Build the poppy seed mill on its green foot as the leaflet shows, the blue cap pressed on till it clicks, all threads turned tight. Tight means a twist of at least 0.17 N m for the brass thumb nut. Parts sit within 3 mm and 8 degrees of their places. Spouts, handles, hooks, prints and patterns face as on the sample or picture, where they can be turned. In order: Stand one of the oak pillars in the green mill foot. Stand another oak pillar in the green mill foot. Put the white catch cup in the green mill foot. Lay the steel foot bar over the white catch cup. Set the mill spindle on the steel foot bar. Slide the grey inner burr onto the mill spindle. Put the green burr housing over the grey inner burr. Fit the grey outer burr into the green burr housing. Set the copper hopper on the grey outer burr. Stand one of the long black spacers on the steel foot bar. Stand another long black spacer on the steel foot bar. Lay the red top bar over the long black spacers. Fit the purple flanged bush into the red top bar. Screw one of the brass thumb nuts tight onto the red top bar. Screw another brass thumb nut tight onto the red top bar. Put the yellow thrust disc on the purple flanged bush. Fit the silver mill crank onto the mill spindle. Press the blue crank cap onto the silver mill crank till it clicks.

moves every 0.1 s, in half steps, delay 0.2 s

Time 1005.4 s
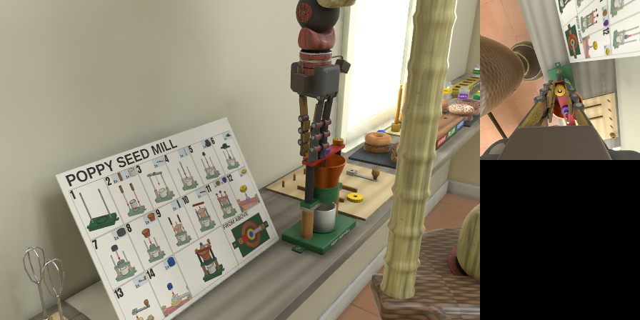C521 R535579477500600501465499594022e592451411

R504502494502618502500
R504502494502618502500
R502502494502620502500
R502502494500620500500
R502502494500618500500
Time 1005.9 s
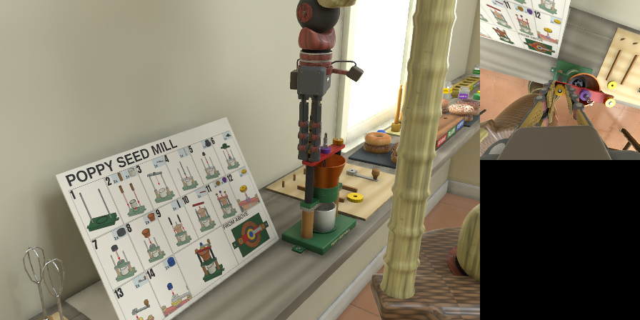C521 R535579477500600501553499585022e592451411

R502502494500618502500
R502502494500618502500
R502502494500620502500
R502502494500620502500
R502502494502618502500
